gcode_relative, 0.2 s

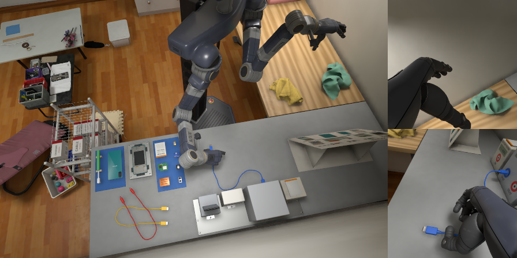R 279 -418 70, -21 40 -89, 88 47 0, 16, tips 17 25 107, 17 69 108, 6 43 74, -10 40 66, -21 39 59. L 472 197 426, 36 35 -87, -61 -61 -50, 96, tips 15 12 123, 21 -106 124, 4 -106 125, -13 -107 122, -28 -104 102. Base. Camera 412 -768 1157, -24 33 -91, 82 57 -1

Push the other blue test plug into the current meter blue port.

T1 G91 G1 X-6.1 Y-0.7 Z-3.9 A0.0 B0.1 C6.5 S16.7
